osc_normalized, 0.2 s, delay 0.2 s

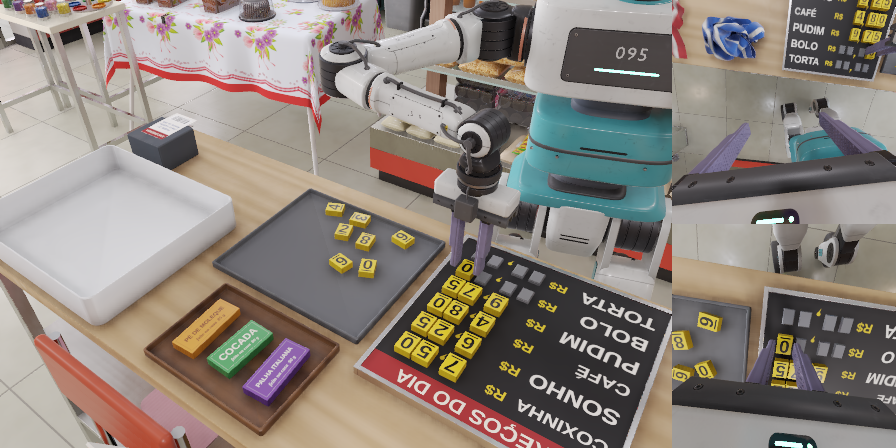R 394 -194 892, -1 0 -100, 27 96 0, 33. L 266 158 1159, 0 0 -100, 0 -100 0, 128. Base. Camera 1171 -112 1573, -73 -31 -61, -36 93 -5

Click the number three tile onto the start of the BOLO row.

[-0.032, -0.077, 0.043, 0.000, -0.002, 0.014, 0.32, 0.000, 0.000, 0.000, 0.000, 0.000, 0.000, -1.00, 0.000, 0.000, 0.000]
